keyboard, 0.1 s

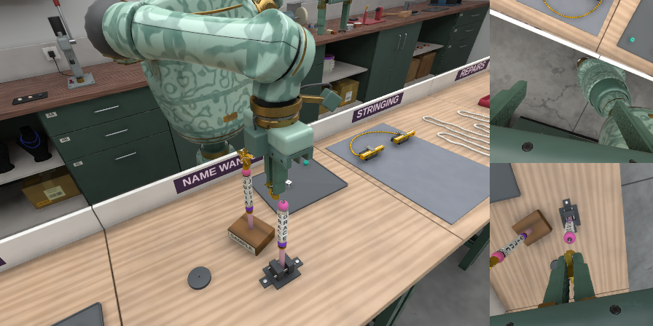R 31 290 336, 0 100 -1, 50 -1 -86, 7. L 277 170 964, 0 100 0, -78 0 -63, 110. Base. Camera 564, -4 59 81, 100 7 0

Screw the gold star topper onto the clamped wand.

R> d4 f1 w2 x7
